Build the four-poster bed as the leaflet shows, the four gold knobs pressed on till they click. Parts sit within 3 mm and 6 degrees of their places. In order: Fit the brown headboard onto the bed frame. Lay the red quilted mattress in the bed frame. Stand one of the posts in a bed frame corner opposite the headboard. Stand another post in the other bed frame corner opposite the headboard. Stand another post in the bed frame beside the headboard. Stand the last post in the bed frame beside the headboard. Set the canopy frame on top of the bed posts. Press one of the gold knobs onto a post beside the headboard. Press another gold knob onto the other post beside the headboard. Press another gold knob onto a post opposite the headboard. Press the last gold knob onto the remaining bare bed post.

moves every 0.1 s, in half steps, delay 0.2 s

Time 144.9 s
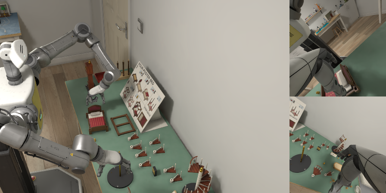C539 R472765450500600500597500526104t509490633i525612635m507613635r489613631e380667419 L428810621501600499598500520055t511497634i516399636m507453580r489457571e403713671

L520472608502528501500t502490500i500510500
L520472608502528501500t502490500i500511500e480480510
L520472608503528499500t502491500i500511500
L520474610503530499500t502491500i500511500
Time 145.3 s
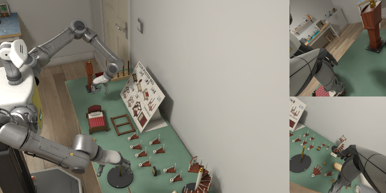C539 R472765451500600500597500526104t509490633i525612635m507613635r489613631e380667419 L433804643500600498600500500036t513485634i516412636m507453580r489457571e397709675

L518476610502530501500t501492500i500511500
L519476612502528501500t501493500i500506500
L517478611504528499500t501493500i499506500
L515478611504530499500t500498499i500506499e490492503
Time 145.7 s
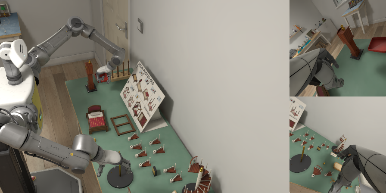C539 R472765451500600500597500526104t509490633i525612635m507613635r489613631e380667419 L437799666500600498598500480020t514475634i517424636m507453580r489457571e392707677

L515480611503530499500t501485496i502520495m500500498r500500498e493492502
L515482611503528499500t500499500i500502500m500499500r499500500e493496502
L513484612503528499500t500498500i500502500
L510486613503530499500t500488497i501509497m500500498r500500498
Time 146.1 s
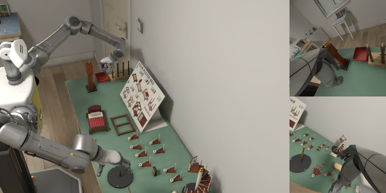C539 R472765451500600500597500526104t509490633i525612635m507613635r489613631e380667419 L440796689500600498592500461003t516465632i518438633m507453579r489457570e390706678

L509486611503528499500t499502501i499495501m500500501r501500501
L509486604505526497500
L508488587505524497500m500500502r500500502
L507492561503518499500
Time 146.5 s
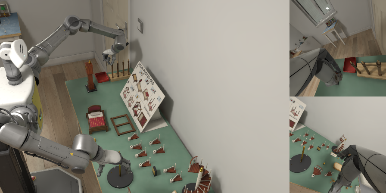C539 R472765451500600500597500526104t509490633i525612635m507613635r489613631e380667419 L443793712500600499583500444007t516466633i517433635m507453580r490457571e388707680

L503494535503510499500i500499500
L501498515
L501498504503502499500
hold
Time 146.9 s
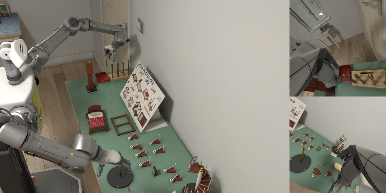C539 R472765451500600500597500526104t509490633i525612635m507613635r489613631e380667419 L444792721500600500577500437013t515470634i516429635m507453581r489457572e388708680

hold
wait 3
L497498497
hold
hold
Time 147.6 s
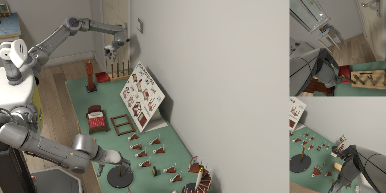C539 R472765451500600500597500526104t509490633i525612635m507613635r489613631e380667419 L444792721500600500577500436013t515470634i516429635m507453581r489457572e388708680

hold
L497516497
L497534497
L497544497
L498542499
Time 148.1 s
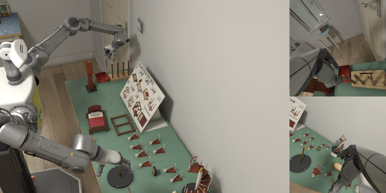C539 R472765451500600500597500526104t509490633i525612635m507613635r489613631e380667419 L444794721500600500577500437013t515470634i516429635m507453581r489457572e388710680

L498534499
L498524499500500500500
hold
L499502497
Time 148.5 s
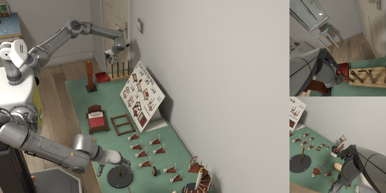C539 R472765451500600500597500526104t509490633i525612635m507613635r489613631e380667419 L444803721500600500577500436013t515470634i516429635m507453581r489457572e390714680

hold
hold
Lt500498500i500502500
Lt501495500i500505500
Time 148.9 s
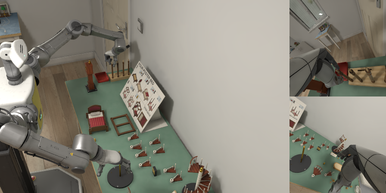C539 R472765451500600500597500526104t509490633i525612635m507613635r489613631e380667419 L444804721500600500577500436012t515470634i516430635m507453581r489457572e390715680

Lt501495500
Lt501495500i501505500
Lt501496500i501505500
Lt501496500i501505500
Lt500496500i500505500
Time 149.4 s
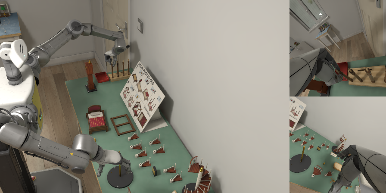C539 R472765451500600500597500526104t509490633i525612635m507613635r489613631e380667419 L444804721500600500577500436003t516464634i517436636m507453580r489457572e390715680

Lt500499500i500502500
L498496499t500498499i500502499m500500498r500500498
L498480499
L496460499m500500497r500500498
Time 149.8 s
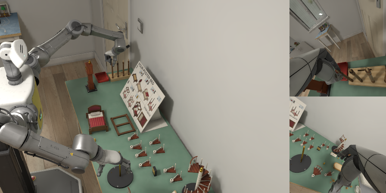C539 R472765451500600500597500526104t509490633i525612635m507613635r489613631e380667419 L444804721500600500577500436001t516463635i517438636m507453580r489457571e390715680

L496444492500502500500e493466496
L495436484500506500500
L492430461500508500500
L488430437500512500500
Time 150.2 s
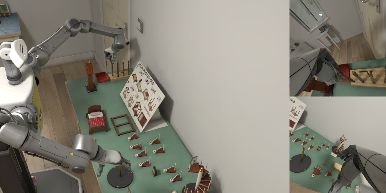C539 R472765451500600500597500526104t509490633i525612635m507613635r489613631e380667419 L444794719500600500576500435001t516463634i517438636m507453577r489457569e387708680

L483434414499514502500
L482440403499514502500
L482448397497514501500
L481456394497514501500e485460489
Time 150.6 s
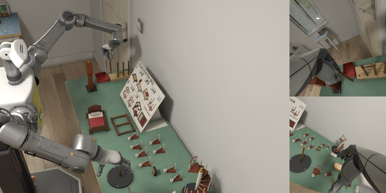C539 R472765451500600500597500526104t509490633i525612635m507613635r489613631e380667419 L441780703500600501570500428001t516463634i517438636m507453577r489457569e380697680

L480468392499512502500
L480476390499512502500
L481484388497514501500
L481488388497514501500
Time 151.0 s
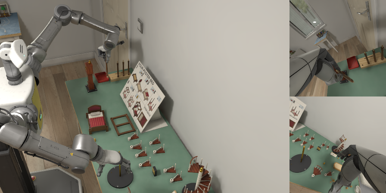C539 R472765451500600500597500526104t509490633i525612635m507613635r489613631e380667419 L437773681500600501562501422001t516463634i517438636m507453577r489457569e377689678

L480494385497514501500
L480498385497514501500e537480470
L480500385497514501500
L480502385499514502500
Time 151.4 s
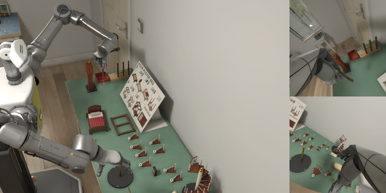C539 R472765451500600500597500526104t509490633i525612635m507613635r489613631e380667419 L434771658501600501554500416001t516463634i517438636m507453577r489457569e381685674

L480506385497514501500
L480510385497514501500
L480512385497514501500e567490440
L482512386497514501500e570490431
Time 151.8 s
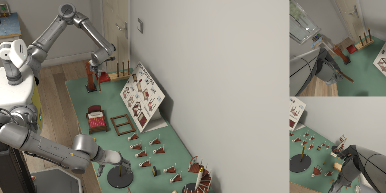C539 R472765451500600500597500526104t509490633i525612635m507613635r489613631e380667419 L429773631500600501543501410001t516463634i517438636m507453577r489457569e392683665

L482514386497514501500e571496427
L480518385497514501500e573504421
L479522387497514501500e574508413
L480526390497514501500e571514408
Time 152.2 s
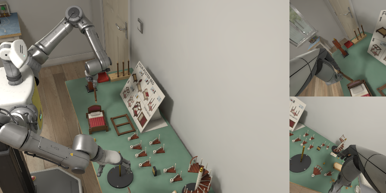C539 R472765450500600500597500526104t509490633i525612635m507613635r489613631e380667419 L427775611500600501535501406001t516463634i517438636m507453577r489457569e407681650

L480534392497514501500e569522403
L480542396497514501500e564530399
L483552408497512501500
L484560423498512499500t499499499r500499499
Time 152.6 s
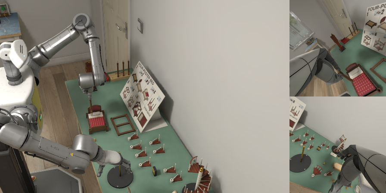C539 R472765450500600500597500526104t509490633i525612635m507613635r489613631e380667419 L423782588500600501525501403001t516463634i517438636m507453577r489457569e421684629

L490556450496510499500t499499499
L493542477t499498499r500500499
L496522494497502501500t499498500
L496508501t499498500
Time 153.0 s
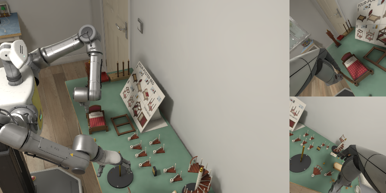C539 R472765450500600500597500526104t509490633i525612635m507613635r489613631e380667420 L421793577500600501519501402001t516463634i517438636m507453577r489456568e429693616

L497502501t499498500
Lt499498499
Lt499498499
Lt499498499
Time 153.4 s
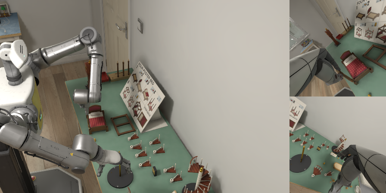C539 R472765450500600500597500526104t509490633i525612635m507613635r489613631e380667419 L421794577499600500519500402001t516463634i517438636m507453577r489456568e429694616

Lt499498500
hold
L497498503
hold
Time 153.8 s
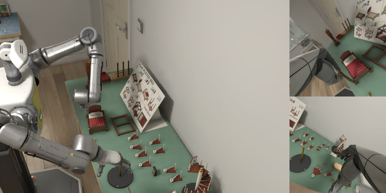C539 R472765450500600500597500526104t509490633i525612635m507613635r489613631e380667419 L421794577499600500519500402001t516463634i517438636m507453577r489456568e429694616

L497500503
hold
hold
L497498501
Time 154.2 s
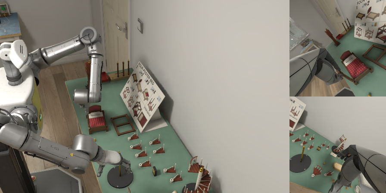C539 R472765450500600500597500526104t509490633i525612635m507613635r489613631e380667419 L421794577499600500519500402001t516463634i517438636m507453577r489456568e429694616

L499500502
L502502501499502497500
L502504501
Lt499498499
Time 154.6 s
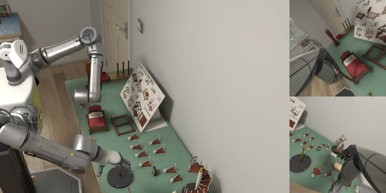C539 R472765450500600500597500526104t509490633i525612635m507613635r489613631e380667419 L422795577500600500518500402001t516463634i517438636m507453577r489456568e429694616

L497504501t499498499
L497506501t499498499
L497510501t499498500
L497510501t499498500
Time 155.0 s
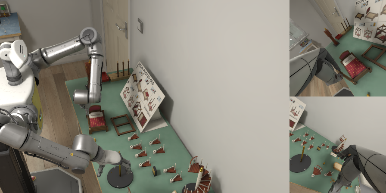C539 R472765450500600500597500526104t509490633i525612635m507613635r489613631e380667419 L422796577500600500518500402001t516463634i517438636m507453577r489456568e430695616

L497508501
L497504501t499498499i500502499
L497502501t499498499
Lt499498500i500502500
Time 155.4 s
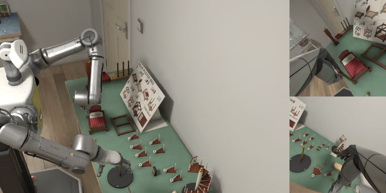C539 R472765450500600500597500526104t509490633i525612635m507613635r489613631e380667419 L422798577500600500518500402001t516462634i517439635m507453577r489456568e430696615

Lt499498500
Lt499498500
Lt500498500i500502500
hold
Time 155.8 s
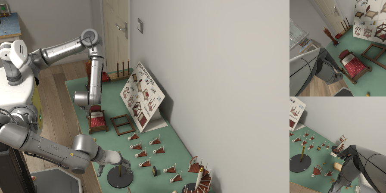C539 R472765450500600500597500526104t509490633i525612635m507613635r489613631e380667419 L422798577500600500518500402000t517461634i517440635m507453577r489456568e430696615

L497496501t500501500i500499500m500500503r500500503
L497488501t500498500i500502500
L497486501t501496500i501504500
hold
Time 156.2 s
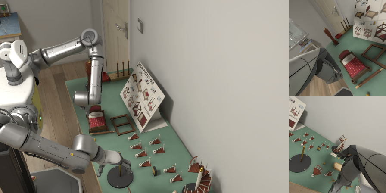C539 R472765450500600500597500526104t509490633i525612635m507613635r489613631e380667419 L422797577500600500518500402000t517460634i517441635m507453579r489456570e430696616

L497496501t501496500
Lt500498499i500503499
L497500501t500498499m500500499r500500499
Lt500498499i500503499m500500498r500500498
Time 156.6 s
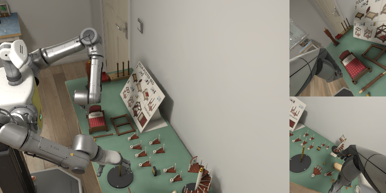C539 R472765450500600500597500526104t509490633i525612635m507613635r489613631e380667419 L422796577500600500518500402000t517457635i518443636m507453580r489456571e430695616

hold
Lt500498500i500501500m500500498
Lt499507502i499489503m500500499
Lt496525503i498470503m500500501
Lt494537502i499456501m500500502r500500501
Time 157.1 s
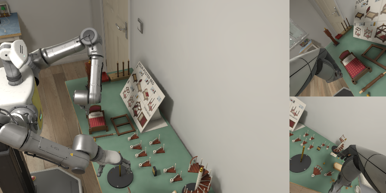C539 R472765450500600500597500526104t509490633i525612635m507613635r489613631e380667419 L422796577500600500518500402000t517458635i518442636m507453577r489456569e430695616

Lt493541498i499456497m500500502r500500502
Lt495530496m500500502
Lt497518496i500484496m500500501
hold
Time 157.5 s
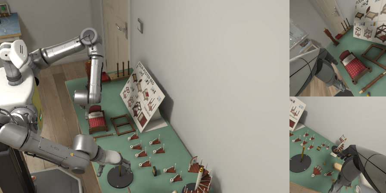C539 R472765450500600500597500526104t509490633i525612635m507613635r489613631e380667419 L422796577500600500518500402062t510502635i516394636m507453580r489456571e430695616

hold
L514508503498498506500t500497500i500502500
L532520505498498512500t501493501i500506501
L553536505496496518500t502490500i500508500
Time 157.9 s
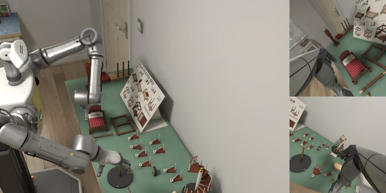C539 R472765450500600500597500526104t509490633i525612635m507613635r489613631e380667419 L423797577499600499518500402071t509509633i516391635m507453580r489456571e430696617

L568550506495496521500t502489500i500506499
L575560502494494525500t502490499
L574568500495494528500t502490496i500505499
L571574497493494527500t502490493i500507496
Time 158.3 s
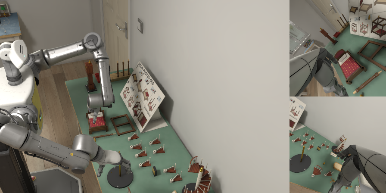C539 R472765450500600500597500526104t509490633i525612635m507613635r489613631e380667419 L436806577483598496522500402052t511496634i516401636m507453580r489456571e433708620

L567576495493494527500t503490490i500510493
L561572493492496525500t503490492i500510490
L553566493493496521500t502490495i500510491
L537548496495496515500t502492498i501510495
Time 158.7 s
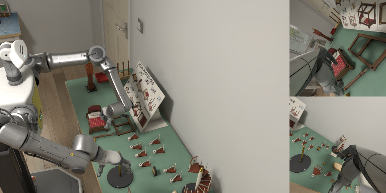C539 R472765450500600500597500526104t509490633i525612635m507613635r489613631e379667419 L451823576460591490526500404031t514481623i516415627m507453580r489456571e437727615

L524532498497498508500i501510498
L511514498497500501500
L503504499498500499500t500498500i500505500
Lt500497500i500504500
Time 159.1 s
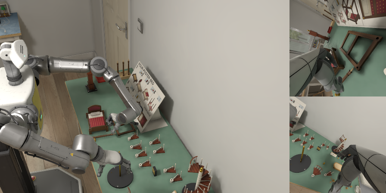C539 R472765450500600500597500526104t509490633i525612635m507613635r489613631e379667419 L455829575455588487528500404020t516475622i517425623m507453580r489456571e438738610

hold
Lt500496500
Lt500498500i500503499
L497502501t500500501i500501500
L499518502t500499500i500501500
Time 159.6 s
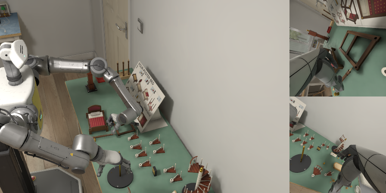C539 R472765450500600500597500526104t509490633i525612635m507613635r489613631e379667419 L456829575455588487528500404013t516471622i518430623m507453580r489456571e438738610

L499534502t500492498i501507498m500500498r500500498
L497542501t500498500i500500501m499500500r500500501
L497542501m500500501r500500501
L497534501i499496501m500500501
